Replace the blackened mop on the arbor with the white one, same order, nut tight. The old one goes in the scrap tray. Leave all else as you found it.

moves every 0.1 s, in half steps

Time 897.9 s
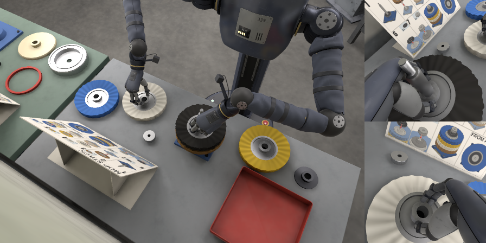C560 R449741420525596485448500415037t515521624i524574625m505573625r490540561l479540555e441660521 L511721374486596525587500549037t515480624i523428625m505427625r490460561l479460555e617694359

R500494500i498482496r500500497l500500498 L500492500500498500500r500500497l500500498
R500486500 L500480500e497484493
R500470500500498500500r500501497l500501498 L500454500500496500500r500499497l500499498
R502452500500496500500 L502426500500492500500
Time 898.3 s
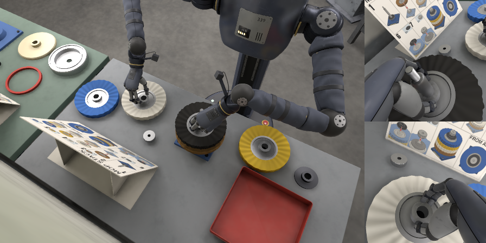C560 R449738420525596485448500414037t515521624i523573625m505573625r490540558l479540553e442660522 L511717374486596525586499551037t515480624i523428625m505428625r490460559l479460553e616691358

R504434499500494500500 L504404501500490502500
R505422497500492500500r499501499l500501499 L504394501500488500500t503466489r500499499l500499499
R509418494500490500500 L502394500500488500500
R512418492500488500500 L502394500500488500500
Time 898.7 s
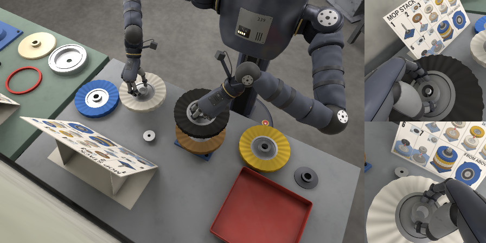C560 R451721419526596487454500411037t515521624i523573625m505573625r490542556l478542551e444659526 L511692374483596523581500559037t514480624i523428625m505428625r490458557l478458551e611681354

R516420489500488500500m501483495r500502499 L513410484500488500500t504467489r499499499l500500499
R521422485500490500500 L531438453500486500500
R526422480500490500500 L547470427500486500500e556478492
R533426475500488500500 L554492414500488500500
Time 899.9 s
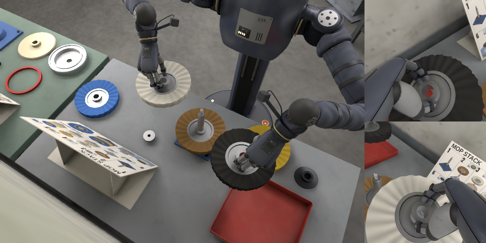C560 R476684400528596494477500403037t514521624i524573625m507573626r490543556l478542551e436647501 L541687326477596518562500579037t515480624i523428625m505427625r490458556l478458551e639674356

R561484454500490500500 L551528420498486500500
R561486452498492500500 L550532422498486500500
R563488452498492500500e503470425 L548542425500484500500
R565490453500492500500e508470422 L545550429500484500500
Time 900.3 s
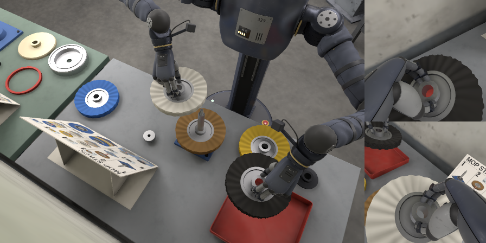C560 R490682389529596496484500401037t514521624i524573625m507573626r490543556l478542551e436641484 L552695309475596515553500585037t515480624i523428625m505427625r490458556l478458551e644677358

R563490452500492500500e512472423 L542562436500484500500
R563492452498492500500e518476422 L536572445498484500500
R561496456498492500500t505533489e519482428 L528580458498484500500
R556506461500490500500e520490432 L519586473500486500500
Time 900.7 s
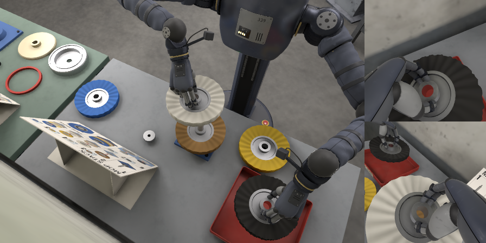C560 R505681379529596498490500400037t515521624i524573625m507573626r490543556l478542551e440636466 L560711296474596512542500591037t515480624i523428625m505427625r490458556l478458551e646681360

R540512470498492500500 L511574486500488500500
R521514485498496500500 L505552495498492500500
R507510497 L500526502498496500500
hold
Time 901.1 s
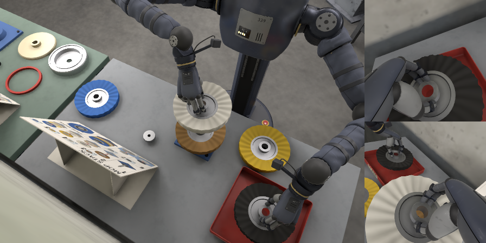C560 R511685374529596498494500400037t515521624i524573625m507573626r490543556l478542551e442636459 L562725294473596511536500593037t515480624i523428625m505427625r490458556l478458551e646686362

R501498504
R502498502500498500500 L502496502
hold
R500496502
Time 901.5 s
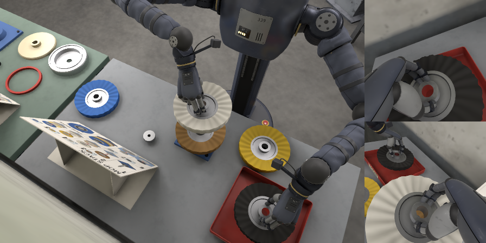C560 R511685374529596499495500400037t515521624i524573625m507573626r490543556l478542551e442636459 L562725294473596511536500593037t515480624i523428625m505427625r490458556l478458551e647686362

hold
hold
hold
R499494504 L500494502
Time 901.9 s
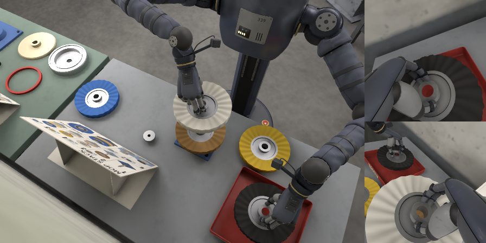C560 R511685374529596499495500400037t515521624i524573625m507573626r490543556l478542551e442636459 L562725294473596511536500593037t515480624i523428625m505427625r490458556l478458551e647686362

hold
hold
hold
L500496502
R502500502
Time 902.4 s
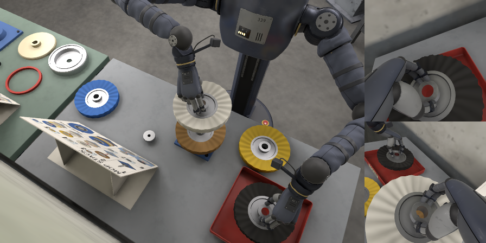C560 R511685375529596499495500400037t515521624i524573625m507573626r490543556l478542551e442636459 L562724294473596511536500593037t515480624i523428625m505427625r490458556l478458551e646686362

R500514502 L500500502
R500532502 L502506502
R500542502 L502516502
R500546502 L500524500
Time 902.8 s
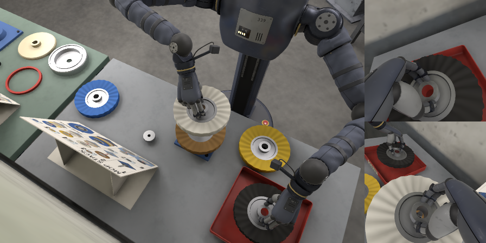C560 R510693375529596499495500400037t515521624i524573625m507573626r490543556l478542551e441640458 L562727294473596511536500593037t515480624i523428625m505427625r490458556l478458551e646687362

R500548502e497522495 L500534500
R500552502e499518494 L502538500
R500564502 L502534502
R500574502 L502526502
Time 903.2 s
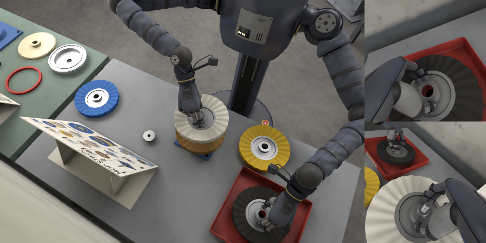C560 R510706374529596499495500400037t515521624i524573625m507573626r490543556l478542551e441645457 L562736294473596511536500593037t515480624i523428625m505427625r490458556l478458551e646690363

R500576502 L502520502e500502502
R500570502t503526493i498486497m499487496 L500516502t502475493i499513497m501512495r500499500
R502550502t501509498i499495499m500496499 L500510500t501491499i500504500m500504499r500499500
R501528504t500499500i500501500m500501500 L500506502t500501500i500499500m500499500r500501500
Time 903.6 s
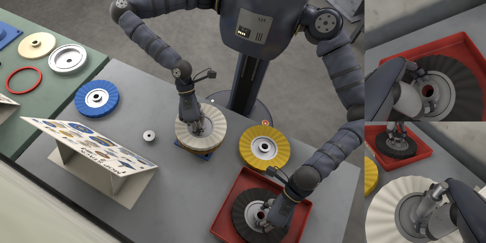C560 R510720374529596499495500400039t515520624i524574625m506574626r490543556l478542551e441655455 L562740294473596511536500593039t514481624i524427626m506427625r490457556l478458551e645691364

R500510502t500498500i500502500m501502500 Lt500502500i500498500m499498500r500501500
Rt500497500i500503500m500503500 L502500502t500502500i500497500m500497500
R500500502t500497500i500504500m500504500 Lt500503500i500496500m500497500
Rt500489500i500510500m500511500r500498504l500499501 Lt501510500i500489500m500490500r500500503l500501503
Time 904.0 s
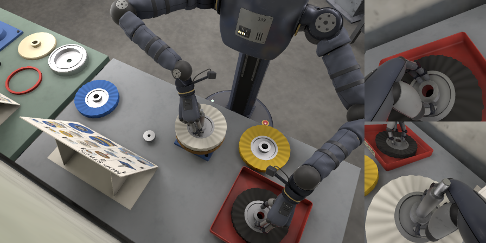C560 R510721375529596499495500400047t515516624i524578626m506578626r490543556l478542551e441656455 L562740294473596510536500593047t514484624i524423626m505423626r490458556l478458551e645691364

Rt500491500i500507500m500508500r500499503l501498505 Lt501509500i500492500m500492500r500501503
Rt500494500r500498507l500499504 Lt501506500m501495500r500501507l501502506
R500500500t500499500r500500504l500499503 L502502500t500501500l501501503
R500500498r500500504l500500502
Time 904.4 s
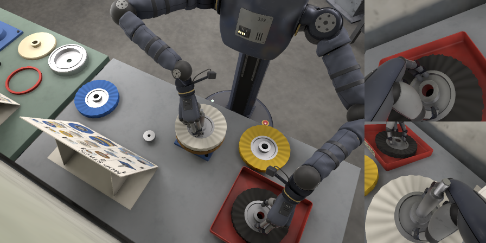C560 R510721375529596499495500400061t515509625i524584626m507585626r490541562l478540556e441656455 L562740294473596510536500593061t515491624i524416626m506416626r490459563l478461556e645691364

Rr500500502 Lr500500502l500500502
Rr500500502l501500502 L500502500r500500502
Lr500500502
Rr500499501l500500502 Ll501500502
R500492500500502500500r500499501 L500498500m500499500
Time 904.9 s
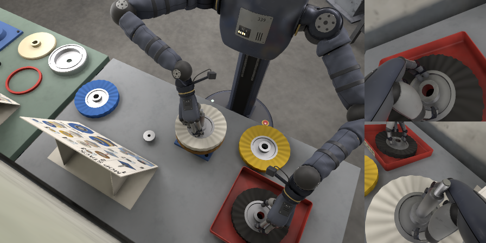C560 R510721374529596499495500400061t515509625i524584626m506585626r490541565l479540558e441656455 L562740294473596510536500593060t515491624i524416626m507416626r490459565l478461558e645691364

R500474500500506500500r500499501 L500494500
R500448500500510500500l501499501e499466504 L500484500500504500500
R500420502500514500500e501450506 L500472500500506500500
R500400502500516500500t500502500i500499500m500498499e503446509 L501464506500508500500t500498500i500501500m500501500
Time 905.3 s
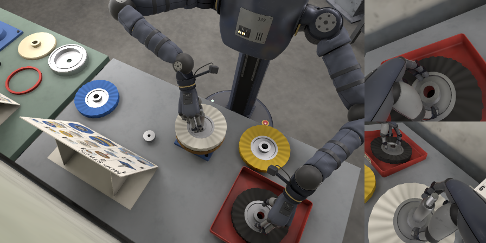C560 R510710374529596496488500401061t515509625i524584626m506585626r490540566l479539560e441649455 L562737294474596511538500592061t515491624i524416626m507415625r490459566l479461559e646690363

R499394504500518500500t500511500i500495500m500494499r500500499l500500498e506442509 L503460517498512498500t500489499i499505499m500506499r500500499l500500499
R479412513502522502500t500503500i500499500m500498500r500501500l500500499 L507462530498514498500t500497500i500501500m500502500r500501500l500501500
R446444527502524502500t500512498i499493499m500494499r500501498l500501499 L509468542500514498500t501488499i500506500m500507499r500500499l500500499
R418478536502524502500t500497500i500499500m500500501r500500501l500500501 L509476550500514498500t500503500i501500500m500500501r500500501l500500501
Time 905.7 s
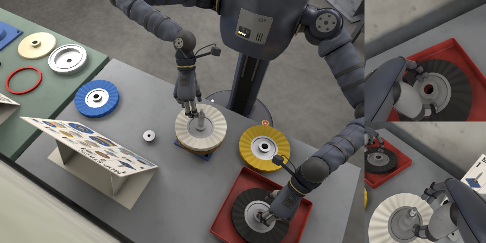C560 R505691377527596492472500404049t515516624i524581625m506581625r490541565l479539559e440640462 L563729300476596513547500588050t515484624i524419625m507420625r490460565l479461559e650687364

R407506542501520504500i500501500m500501500 L509480554498514498500m500499500
R405524544503518505500e482516580 L511486555498514500500i500498500
R407528542503518505500i500501500m500501500 L513488553500512500500
R409526543503518507500 L513490553500512498500
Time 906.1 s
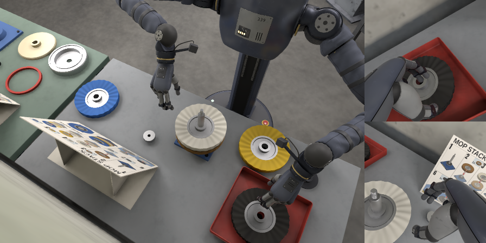C560 R486694385523597490459500409053t515513625i524581625m506581625r490540566l479539560e436644480 L565726311478597513555501584053t515487624i524419625m507419625r490460566l479461560e658684368

R407526542503520507500 L513492555500514498500
R407526542503520505500 L511492555500514498500
R407526542503518505500 L511492555500512498500
R407528542503518505500 L511492555500512500500
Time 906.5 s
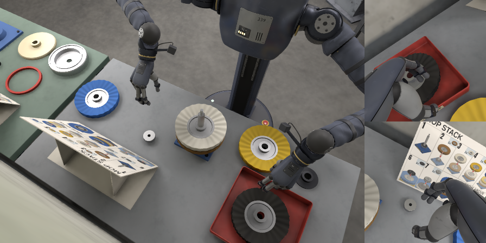C560 R463701395518598489445500417054t515513625i524581625m507581625r490540566l479539560e435650496 L568724324482597515564500577054t515487624i524419625m507419625r490460566l479461560e665681371

R407526542503520505500e510512561 L513494553500512500500
R407526542503520505500 L513494553500512498500e528478515
R407526542503518505500 L511494555500512498500e526474515
R407530542503518505500 L511496555498512500500
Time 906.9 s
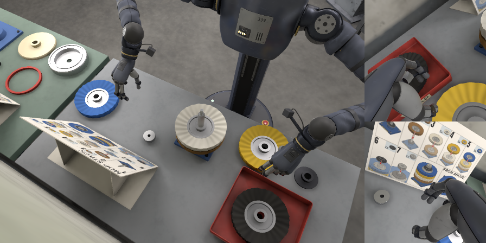C560 R442707404513599489433500425054t515513625i524581625m507581625r490540566l479539560e437652508 L571722336484597516570500571054t515487624i524419625m507419625r490460566l479461560e671677375

R407530542503520505500 L513500555500512498500
R409528541504520503500 L513498555500514498500
R409528541504520503500 L511500555498514500500
R408530540503520505500 L511502555498514500500
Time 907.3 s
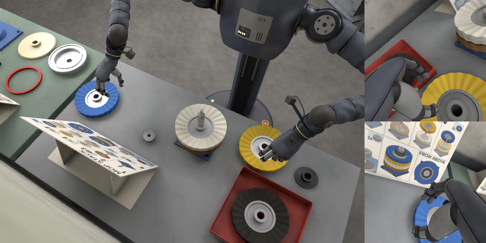C560 R423713412510599489424501435054t515513625i524581625m507581625r490540566l479539560e439656515 L573722347486598516576500565054t515487624i524419625m507419625r490460566l479461560e676673379

R408534540505520505500 L511506553500514498500
R411538541506520503500 L510512544500512498500
R416540538504520503500 L508516534500512498500
R432538531503518505500 L504516521500510500500
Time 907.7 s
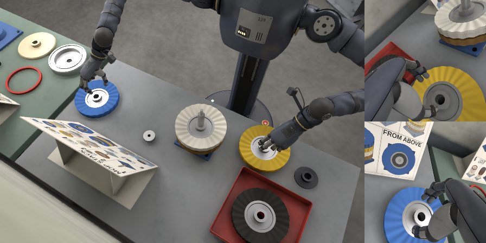C560 R401722422506599492414501449054t515513625i524581625m507581625r490540566l479539560e439657516 L575724359489598517583500556054t515487624i524419625m507419625r490460566l479461560e679670382

R456532519504514503500 L502514511500506500500
R478522508502508502500 L501510504
hold
R500502502
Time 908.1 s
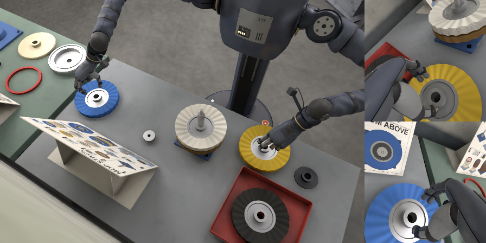C560 R394727425504600493411500455054t515513625i524581625m507581625r490540566l479539560e439657514 L575727360489598517584500554054t515487624i524419625m507419625r490460566l479461560e679671382

hold
hold
hold
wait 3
L498516500
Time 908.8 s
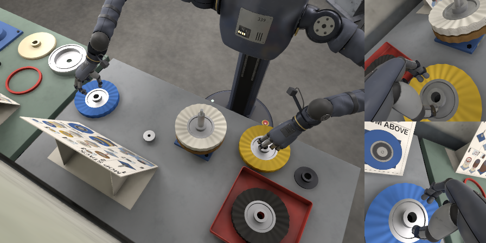C560 R394727425503600493411500455054t515513625i524581625m507581625r490540566l479539560e439657514 L575727360489598517584500554054t515487624i524419625m507419625r490460566l479461560e679671382

L498536500
L500554500
L502562498t500495500i500504500m500504500
L500548500t500494500i500505500m500505500
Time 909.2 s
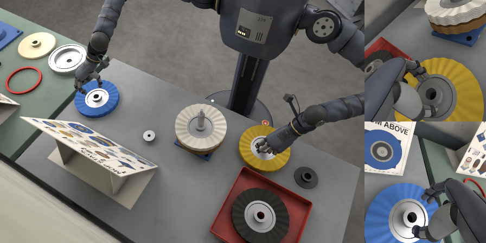C560 R394727425503600493411500455054t515513625i524581625m507581625r490540566l479539560e439657514 L575737360489598517584500554052t515486624i524420625m507419625r490460566l479461560e678675382

L500530500i500505500m500505500
Lt500496500i500505500m500505500
Lt500501500i500505500m500505500
Li500505500m500505500
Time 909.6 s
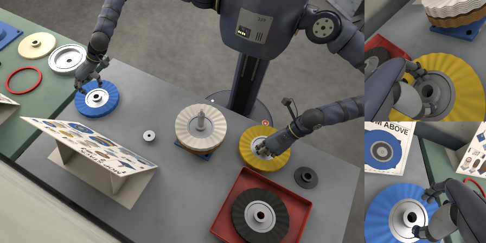C560 R394727425503600493411500455054t515513625i524581625m507581625r490540566l479539560e439657514 L575741360489598517584500554042t515483624i524426625m507426625r490460566l479461560e678676382

Lt500499500i500501500m500501500
Lt501486498i499506499m500505498r500500498l500500499
Lt502473494i499511497m499511496r500500497l501500497
Lt503466490i498516496m499516495r500500497
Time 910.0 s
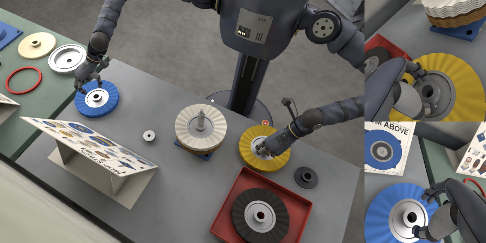C560 R394727425503600493411500455054t515513625i524581625m507581625r490540566l479539560e439657514 L575741360489598517584500554039t515481624i524428625m506427625r490460565l479461559e678676382

Lr500500497l501499497
L500496500t503466489i498518495m500517494r500500497
L500486500r500500497l500500498
L500470500r500500497l500500498
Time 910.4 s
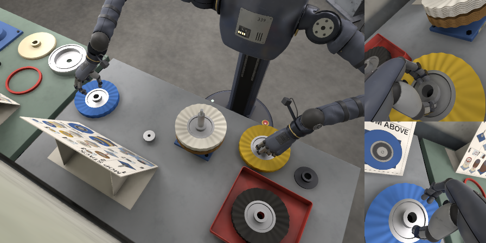C560 R394727425503600493411500455054t515513625i524581625m507581625r490540566l479539560e439658514 L575740360490598517584500554037t514480624i524428625m506428625r490460561l479460555e678676382

L498440500
L496414501500502500500r500499497l500499498
L491402503
L485398503500502500500
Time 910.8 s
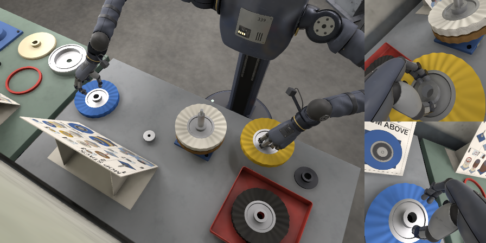C560 R394727425503600493411500455054t515513625i524581625m507581625r490540566l479539560e439657514 L575727360490598517585500553037t514480624i524428625m507428625r490459558l479460553e679671381

L479398506t504467489r500499498l500499498
L470400507500502500500
L460404509e455508455
L451410512r499498499e437508444
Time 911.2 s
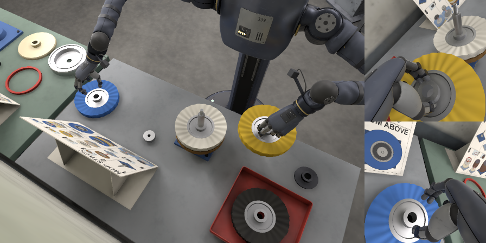C560 R394727425503600493411500455054t515513625i524581625m507581625r490540566l479539560e439657514 L569705361490598517585500552037t514480624i524428625m507428625r490458556l478458551e672671375

L438420515500502500500e418512437
L428430518e398510435
L418442518500502500500e389504438
L411454521e386498445
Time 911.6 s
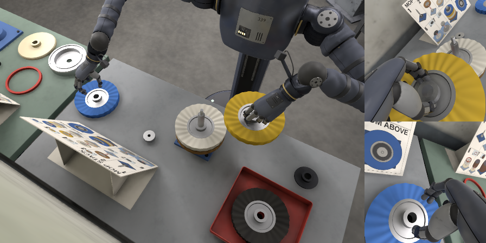C560 R394727425503600493411500455054t515513625i524581625m507581625r490540566l479539560e439658514 L552687365490598517586500551037t514480624i524428625m507428625r490457556l478458551e652673360

L406466524e382496457
L402476523500502500500e386492468
L402486523
L402488523
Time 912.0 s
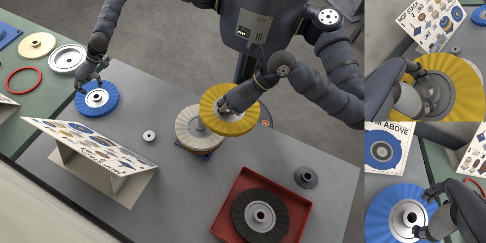C560 R394727425503600493411500455054t515513625i524581625m507581625r490540566l479539560e439657514 L531682370491598518587499550037t514480624i524428625m507428625r490457556l478458551e626672352

L404494524t505467489
L413502523500502502500
L440512516
L470518507
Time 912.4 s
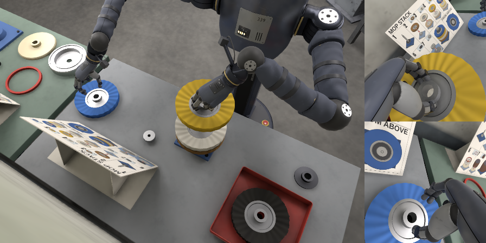C560 R394727425504600493411500455054t515513625i524581625m507581625r490540566l479539560e439657514 L512683374491598517587499549037t515480624i524428625m507428625r490457556l478458551e607671352

L491512503
L500502500
hold
hold
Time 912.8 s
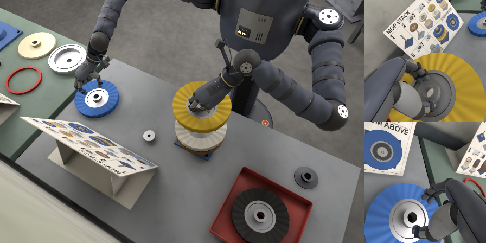C560 R394727425503600493411500455054t515513625i524581625m507581625r490540566l479539560e439657514 L511685374491598517587500549037t515480624i524428625m507428625r490457556l478458551e606672352

R500504500 L502510498
R500508500 L502524498
R502516500 L502538498
R502526500 L502544500
